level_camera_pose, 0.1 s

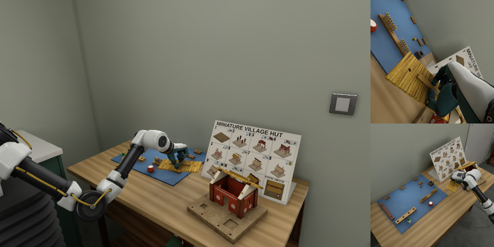R -41 522 920, 34 94 2, 32 -14 94, 2, tips 17 33 106, 19 57 107, 7 44 68, -10 41 60, -21 40 54. Base. Camera 665, -2 33 94, 100 5 0
R490631480534594502532486594002t500500500i500500500m500500500r500500500l500500500 B500500500

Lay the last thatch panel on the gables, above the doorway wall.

R498627469540591508541474588001t499501500i500498499
